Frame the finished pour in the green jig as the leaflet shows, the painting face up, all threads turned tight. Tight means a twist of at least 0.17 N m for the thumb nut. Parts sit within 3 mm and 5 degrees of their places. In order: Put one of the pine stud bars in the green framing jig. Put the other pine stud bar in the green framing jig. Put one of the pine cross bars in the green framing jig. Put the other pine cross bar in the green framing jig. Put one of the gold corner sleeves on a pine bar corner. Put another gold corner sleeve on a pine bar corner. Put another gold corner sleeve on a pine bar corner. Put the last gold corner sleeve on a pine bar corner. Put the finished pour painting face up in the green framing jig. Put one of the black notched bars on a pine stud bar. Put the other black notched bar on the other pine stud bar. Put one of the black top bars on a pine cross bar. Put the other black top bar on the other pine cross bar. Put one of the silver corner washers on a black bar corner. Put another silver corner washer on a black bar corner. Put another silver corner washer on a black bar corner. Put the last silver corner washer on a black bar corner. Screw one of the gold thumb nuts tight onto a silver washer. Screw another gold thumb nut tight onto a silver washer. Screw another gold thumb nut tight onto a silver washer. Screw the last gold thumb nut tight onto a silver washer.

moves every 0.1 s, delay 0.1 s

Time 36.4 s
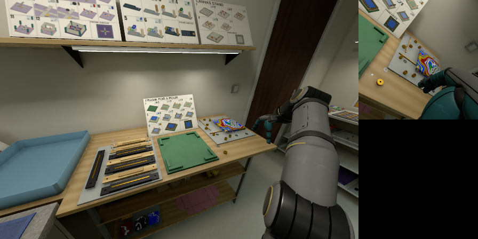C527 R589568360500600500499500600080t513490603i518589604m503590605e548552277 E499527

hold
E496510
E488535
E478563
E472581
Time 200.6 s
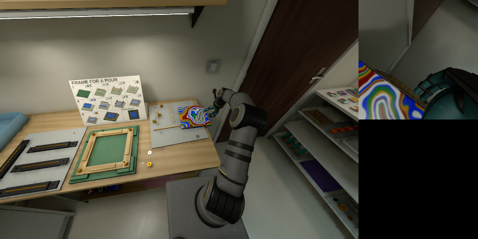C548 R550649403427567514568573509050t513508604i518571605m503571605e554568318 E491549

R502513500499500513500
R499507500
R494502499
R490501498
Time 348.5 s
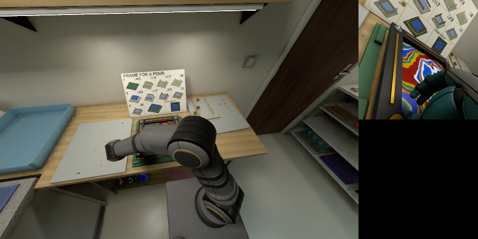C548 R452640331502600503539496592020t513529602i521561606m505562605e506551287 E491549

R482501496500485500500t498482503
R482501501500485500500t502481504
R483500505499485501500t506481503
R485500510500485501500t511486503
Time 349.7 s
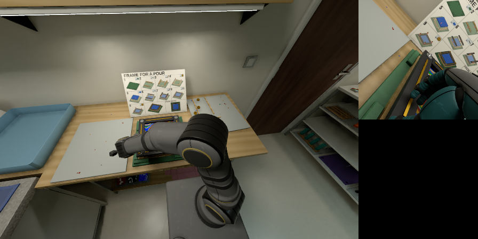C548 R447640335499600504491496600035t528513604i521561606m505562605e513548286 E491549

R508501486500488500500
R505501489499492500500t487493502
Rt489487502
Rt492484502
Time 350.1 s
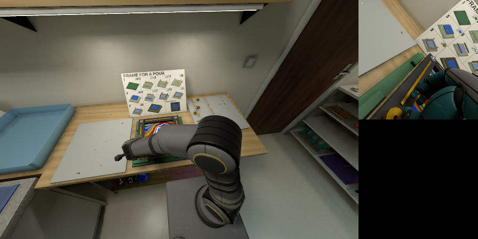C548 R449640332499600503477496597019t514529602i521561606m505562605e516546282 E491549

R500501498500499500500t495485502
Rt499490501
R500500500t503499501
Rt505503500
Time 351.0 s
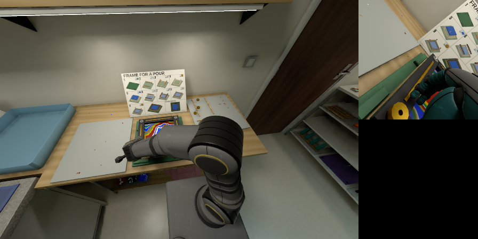C548 R449640331499600503475497597033t511516604i521561606m505562605e516546282 E491549

R486499493500486500500t504503500
R484499494500485500500
R482499498500484501500t507504500
R482500502500484501500
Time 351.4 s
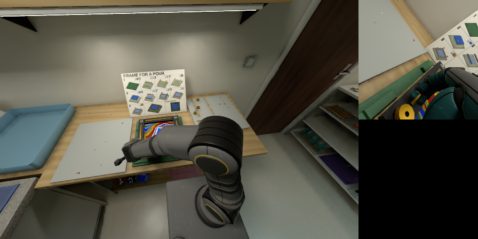C548 R445640329499600503462497592036t509513605i521561606m505562605e516546283 E491549

R485500508500484500500t507508500
R489500512500484500500t504508499
R495499515500484500500t501507499
R500500515500483500500t499504499
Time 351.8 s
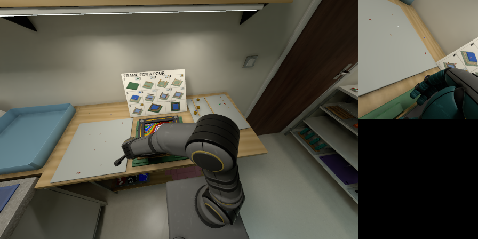C548 R440640330499600503446497584030t518519605i521561606m505562605e515547285 E491549

R507499513500483501500t497502500
R512499509500484501500t496500500
R515499502500484500500t495498500
R514500495500484500500t496496500
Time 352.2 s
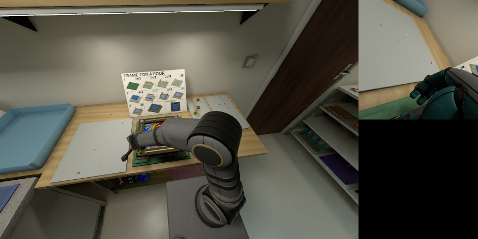C548 R442640334498600503431496573025t516524604i521561606m505562605e519546286 E491549

R511500489500483500500t496493501
R508501485500483500500t497490502
R503501483499483500500t498489502
R499500483499484500500t501489501
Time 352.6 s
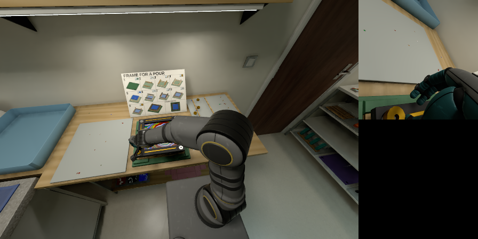C548 R444640331497600502421496561025t510523603i521561606m505562605e522545286 E491549

R493500485499484500500t503491501
R489499487500484500500t506495501
R486499490500484500500t507499501
R484499494500484501500t507503500
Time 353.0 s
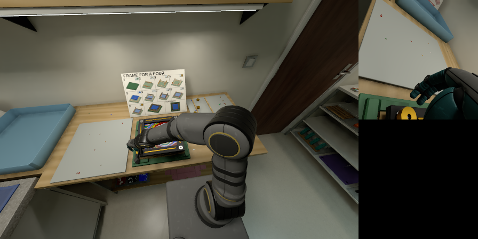C548 R443640326498600502410497543040t508509605i521561606m505562605e526547293 E491549

R484499500499483501500t507507500
R486499507499483501500t504511499
R491499512499484500500t501513499e517526547
R497499515500484500500t498512499e520529545
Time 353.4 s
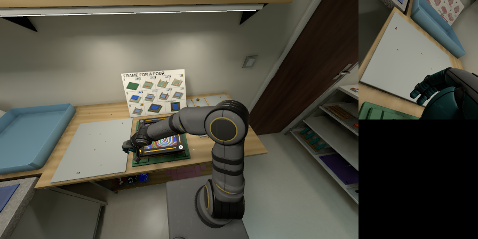C548 R438640326497600501404497528040t517509605i521561606m505562605e528550302 E491549

R505499514500484500500t496510499e525529540
R511500512500483501500t493506499e528529534
R516500506500483501500t492501500e528527527
R517500500500483500500t492496500
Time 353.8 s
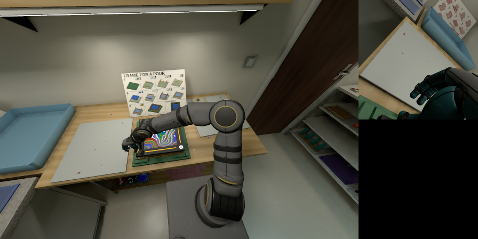C548 R438640329497600500401497511024t519525603i521561606m505562605e535559314 E491549

R516500493500484500500t493493501
R514501489500484500500t495490502
R510501485499483500500t498488502
R506501483499483499500t502487502
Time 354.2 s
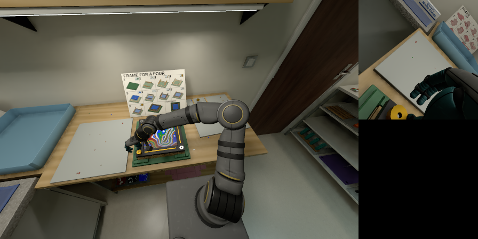C548 R443640328496600500400496493023t508526602i521561606m505562605e543566320 E491549

R500501482499483499500t505489502
R495500482500484499500t509493502
R490500483500484500500t511499501
R488501484499484500500t511505501
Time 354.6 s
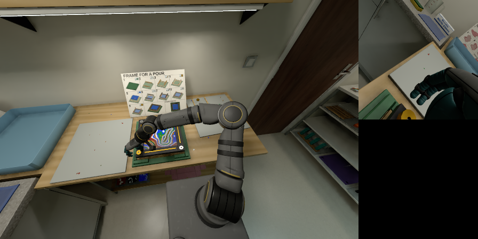C548 R443640323497600500404497472042t506506604i521561606m505562605e543573325 E491549

R492501484499483500500t509511500
R501500486500483499500t505514500
R512500493500483499500t501514499
R521500501500484498500t498507499
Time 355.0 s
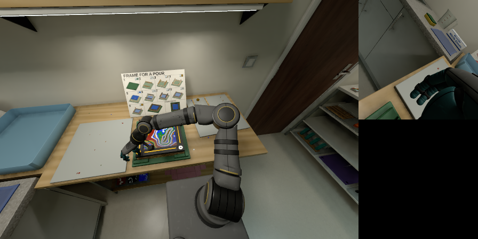C548 R441640318497600499411497455034t517514605i521561606m505562605e542578328 E491549

R522500511500484498500t496502500
R517500519501484498500t496499500
R508500522501483499500
R500499521501484499500t498499500
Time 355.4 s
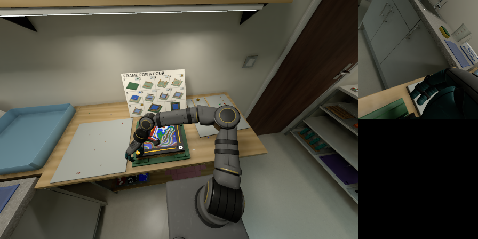C548 R447640321499600499419498442030t514518604i521561606m505562605e544582330 E491549

R497499515501489499500
R498499508500494499500
hold
R500499501
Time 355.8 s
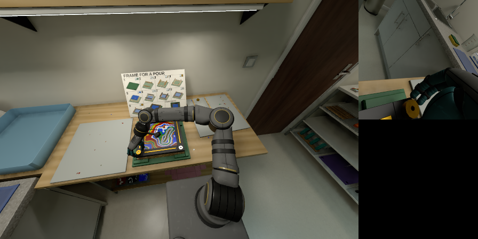C548 R447640326500600500428500431031t513517604i521561606m505562605e540586332 E491549

hold
hold
hold
R501501499t500506500i499494500m500494500
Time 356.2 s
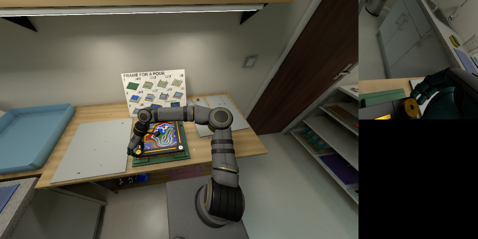C548 R446640326500600499428500430031t513517604i521561606m505562605e540586332 E491549

R501502498t500511500m500489500
Ri500494500
Rt500505500i500494500m500494500
Rt501503499i500497499m500497499
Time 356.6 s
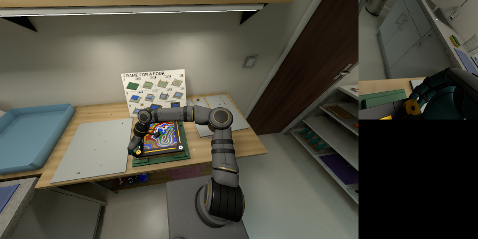C548 R446641326500600499428500430018t512524605i520556606m505554606e540586332 E491549

Rt501512496i499493498m500493497
Rt502521492i498490496m500490495
R501500500500503500500t503524491i498489496m500489494
R501499500501517500500i498488496m499488495e512490495
R501499500501533500500t502516495i499492498m499492497
R501499500500545500500
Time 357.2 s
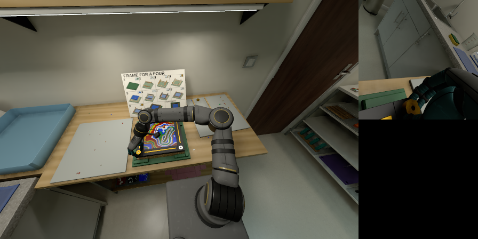C548 R446641326501600500422500437016t512525604i520554605m505553605e542584330 E491549

R501499500500551501500t503516495m500492497
R501499500500553501500t503517494i499491497m500491496
R501500499500553500500t503516495m500492497
R501501499500553500500
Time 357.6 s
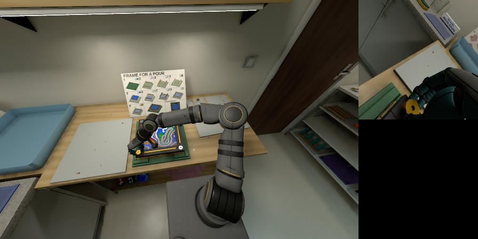C548 R446641326501600500402501480016t512525604i520554605m505553605e545570322 E491549

R501501499500553500500t503518494m500491496
R501500500500548501500t504520493i498491497m500490496
R501499501500543501500t505522492i498490497m500489495
R501498501500539501500t506523491i498489497m500488495
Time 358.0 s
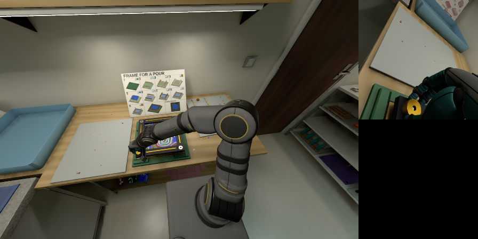C548 R446641326502600500407502537015t510525604i520553605m505553605e531548297 E491549

R501498500500541501500
R500498500501546501500
R500498501501551500500e483503499
R499499501502553500500
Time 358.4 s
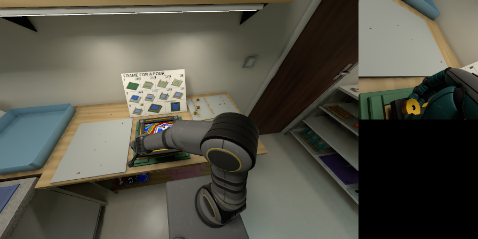C548 R447641326500600498433502574015t511526604i521554605m506554605e522545283 E491549

R499499501502554500500
R499499501501554499500t507522492
R500499501501555499500
R500499500500555499500
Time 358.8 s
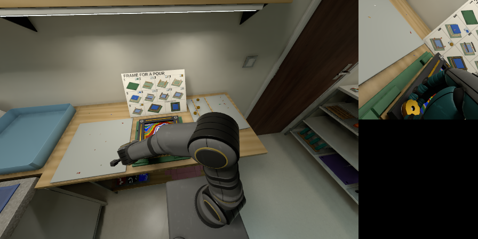C548 R446641326499600499492500600015t510525604i521553605m506553605e513548288 E491549

R500499500500554499500
R500500500500554499500t509524491m498488495
R500500500500554499500
R501500500500555499500
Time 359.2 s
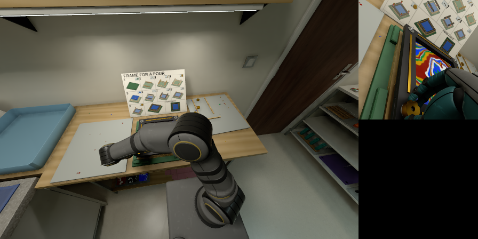C548 R446641326499600500543501590015t509525604i521553605m506553605e505553292 E491549

R501500500500555499500
R501499500500553499500t512524491e476528517
R501499500499539499500
R501499500499523499500
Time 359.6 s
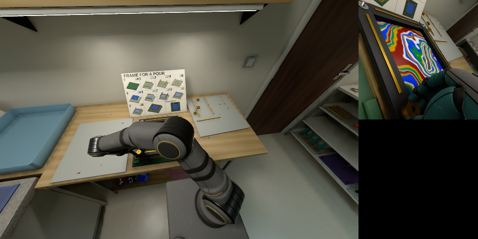C548 R446641326499600501587500550015t507525604i521552605m505554606e496561296 E491549

Rt515524491m500487494
hold
Rt516523491i497489496
hold
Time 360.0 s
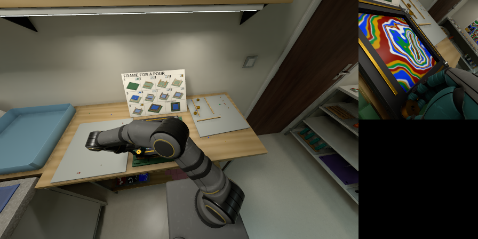C548 R447641326500600501595500532014t507526604i521553605m505553605e494564299 E491549

Rt510513496i498493498m500493497
R501500501499502499500t501501500i500499500m500499500
R501500501499503499500t499499500i500501500m500501500
Rt500499500i500502500m500501500
Rt501499500i500503500m500502500
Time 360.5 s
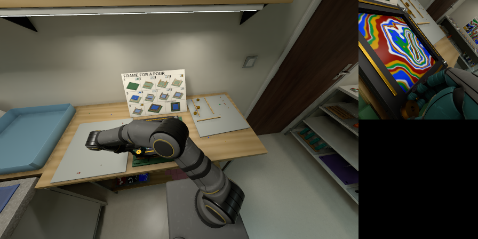C548 R447641326500600500595500530018t506523604i522554606m505554606e493565299 E491549

Rt501498500i500503500m500502500
R501493501500499500500t503493500i499507500m500508499
R503479502500496500500t505490500i499508500m500510499
R511467510500491500500t505493500m500508499
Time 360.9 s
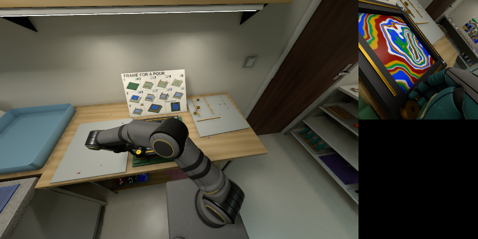C548 R447640326500600500595500530027t508519604i521559606m505559606e493565299 E491549

R527463525500487500500m500503500
R542468540500483500500t502500500i499501500
R554480551500479500500
R560490556500477500500
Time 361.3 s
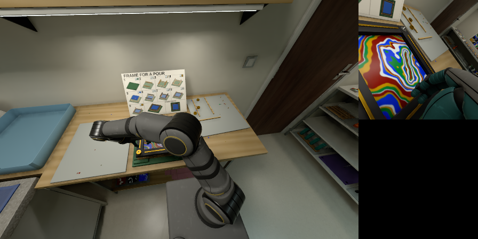C548 R455629334500600500590500544037t512514604i520564606m505564605e501558297 E491549

R562497558500475500500
R563499559500473500500
R563500559500472500500
R563500559500471499500
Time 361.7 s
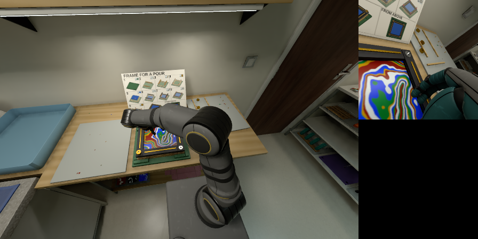C548 R477628355499600500572501570037t512514604i520564606m505564605e518548292 E491549

R563500559500470499500
R563501559501470500500
R563500559501470500500
R563500559501470500500
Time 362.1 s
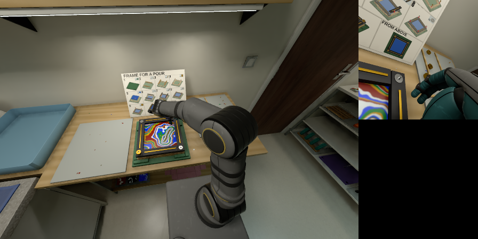C548 R497629374500600499545501589037t513514604i520564606m505564605e526546291 E491549

R562500559501470500500
R562501560501472500500
R563501561501473500500
R561507559501475500500e543523541
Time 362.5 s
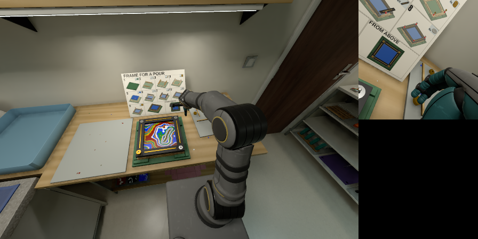C548 R514629390500600499518501598037t513514604i520564606m505564605e531547295 E491549

R558519556501477501500
R549531546501480501500
R533540531501484501500
R517538516501489501500
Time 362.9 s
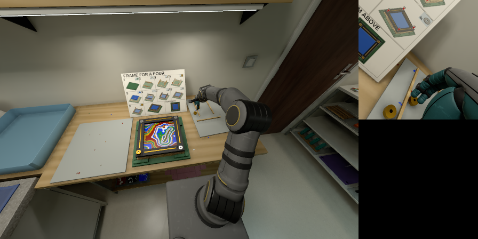C548 R532635406500600499493501600037t513514604i520564606m505564605e544555308 E491549

R506526506
R502513502
hold
hold
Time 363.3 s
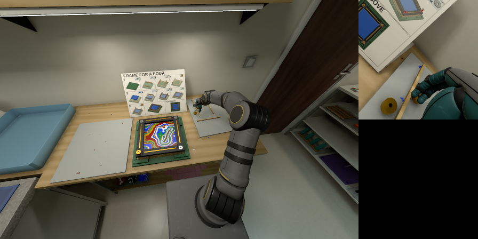C548 R534643409500600500486500599037t513514604i520564606m505564605e551562314 E491549

hold
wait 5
R494507500
R489514500
R486521501
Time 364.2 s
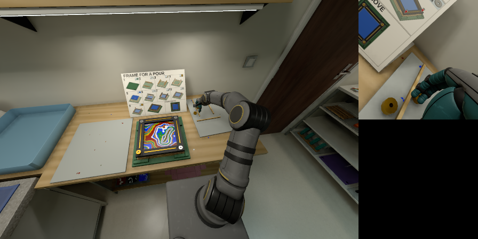C548 R534644409500600500486500599037t513514604i520564606m505564605e551562314 E491549

R487523501
R491522501
R495518500
R499511500
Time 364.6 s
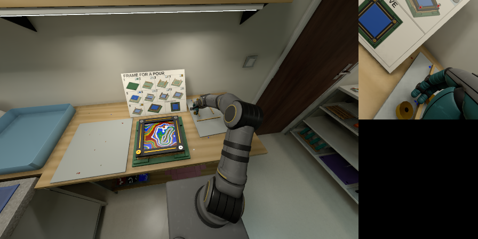C548 R530651409500600500486500599037t513514604i520564606m505564605e548564317 E491549

hold
hold
hold
R500500500
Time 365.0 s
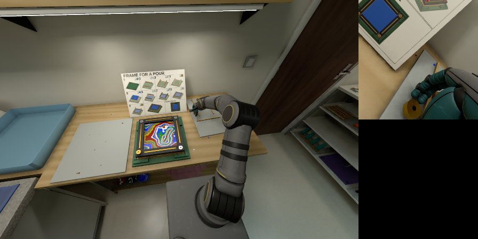C548 R530654409500600500486500599037t513514604i520564606m505564605e547565318 E491549

hold
Rt500505500i500494500m500495500
hold
Ri500494500m500495500
Rt500504500i500494500m500495500
Rt500503500i500494500m500495500
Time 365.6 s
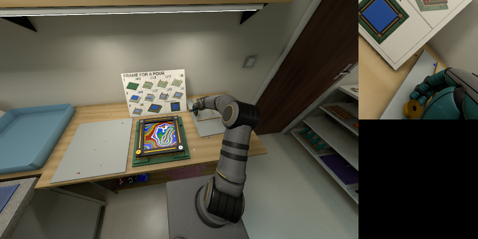C548 R530654409500600500486500599027t513519604i520558606m505559605e547565318 E491549

Rt500503500i500494500m500495500
Rt500504500i500494500m500495500
Rt500499500i500498499m500495500
Rm500495500
